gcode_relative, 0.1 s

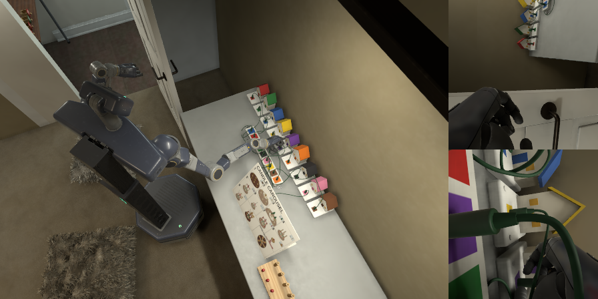R 608 -566 27, 12 -67 -73, 98 -3 19, 8, tips 17 30 107, 18 64 108, 7 44 71, -10 40 62, -22 40 57. L 421 329 353, 55 32 -77, -50 87 0, 12, tips 17 -28 107, 17 -66 108, 6 -43 75, -10 -40 66, -21 -39 59. Base. Camera -222 -742 1607, 36 26 -89, 54 -84 -3

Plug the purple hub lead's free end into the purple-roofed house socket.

T1 G91 G1 X-1.1 Y6.8 Z8.3 A0.0 B0.0 C0.0 S14.0
T1 M100 (thumb) 0.5 0.8 -1.1
T1 M100 (index) 0.6 -1.3 0.3
T1 M100 (middle) 0.8 0.0 1.7
